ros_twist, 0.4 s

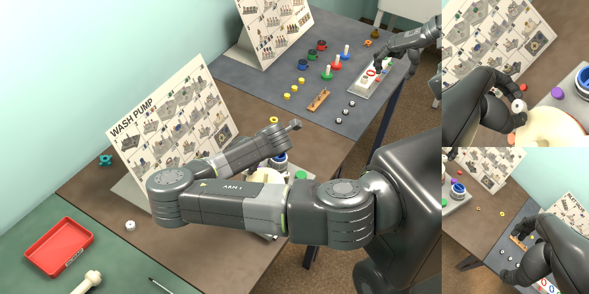R 420 -249 1143, 0 0 -100, 76 65 0, 62, tips 15 9 124, 24 85 126, 6 85 125, -10 40 66, -22 39 60. L 423 193 949, 0 0 -100, -95 -31 0, 24, tips 15 -26 124, 23 -64 125, 6 -65 125, -10 -41 66, -22 -39 59. Base. Camera -332 608 1927, 63 -28 -72, -41 -91 1

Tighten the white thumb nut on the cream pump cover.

right_twist: {linear: {x: 0.001, y: 0.000, z: 0.000}, angular: {x: 0.00, y: 0.00, z: 0.00}}
right_gripper: {position: 0.062}
right_thumb: {thumb_x: 0.000, thumb_y: 0.000, thumb_z: 0.000}
right_index: {index_x: 0.000, index_y: 0.000, index_z: 0.000}
right_middle: {middle_x: 0.000, middle_y: 0.000, middle_z: 0.000}
right_ring: {ring_x: 0.000, ring_y: 0.000, ring_z: 0.000}
right_little: {little_x: 0.000, little_y: 0.000, little_z: 0.000}
left_twist: {linear: {x: 0.003, y: -0.003, z: 0.000}, angular: {x: 0.00, y: 0.00, z: -0.76}}
left_gripper: {position: 0.019}
left_thumb: {thumb_x: 0.000, thumb_y: 0.000, thumb_z: 0.000}
left_index: {index_x: 0.000, index_y: 0.012, index_z: 0.000}
left_middle: {middle_x: 0.000, middle_y: 0.008, middle_z: 0.001}
left_ring: {ring_x: 0.000, ring_y: 0.000, ring_z: 0.000}
left_little: {little_x: 0.000, little_y: 0.000, little_z: 0.000}
cmd_vel: {linear: {x: 0.000, y: 0.000}, angular: {z: 0.000}}
